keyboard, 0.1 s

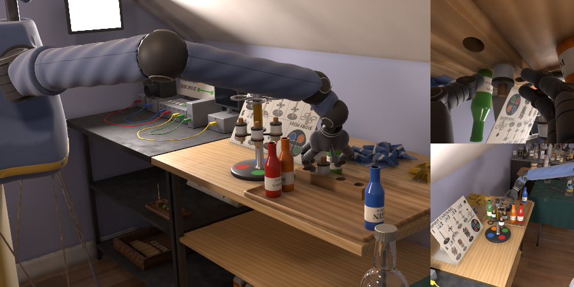R 303 578 1754, 2 74 67, -100 -1 4, 55, tips 0 -40 177, 15 38 178, -15 38 178. Base. Camera 663, -2 27 96, 100 6 0

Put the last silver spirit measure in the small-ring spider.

> f4 w3 x2 thumb 0 2 0 index 0 -2 0 middle 0 -2 0
